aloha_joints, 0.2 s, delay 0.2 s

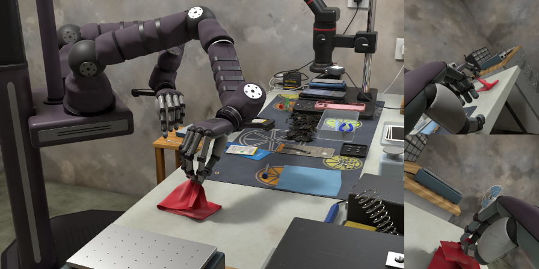R joints 9 65 -74 95 -30 48 125, 198 -784 82, -48 -31 -82, -71 -40 57, 0, tips 14 34 140, 22 44 142, 4 44 141, -13 42 136, -28 44 120. L joints -8 90 64 106 24 -12 -107, 225 -434 75, -17 -65 -74, 9 74 -67, 30, tips 15 -20 140, 21 -65 141, 4 -65 141, -13 -65 136, -27 -68 121. Torso joints 429. Camera -153 -1778 564, 32 88 -34, 94 -35 -3
[-0.135, 1.566, 1.124, 1.842, 0.412, -0.215, -1.864, 0.26, 0.015, -0.020, 0.140, 0.021, -0.065, 0.141, 0.004, -0.065, 0.141, -0.013, -0.065, 0.136, -0.027, -0.068, 0.121, 0.155, 1.138, -1.294, 1.656, -0.517, 0.842, 2.177, 0.00, 0.014, 0.034, 0.140, 0.022, 0.044, 0.142, 0.004, 0.044, 0.141, -0.013, 0.042, 0.136, -0.028, 0.044, 0.120, 0.429]

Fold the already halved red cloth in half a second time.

[-0.135, 1.565, 1.124, 1.842, 0.412, -0.215, -1.864, 0.26, 0.015, -0.021, 0.140, 0.021, -0.065, 0.141, 0.004, -0.065, 0.141, -0.013, -0.065, 0.136, -0.027, -0.068, 0.121, 0.113, 1.070, -1.333, 1.713, -0.515, 0.819, 2.137, 0.00, 0.016, 0.052, 0.134, 0.019, 0.033, 0.137, 0.004, 0.039, 0.138, -0.013, 0.042, 0.136, -0.028, 0.044, 0.120, 0.428]
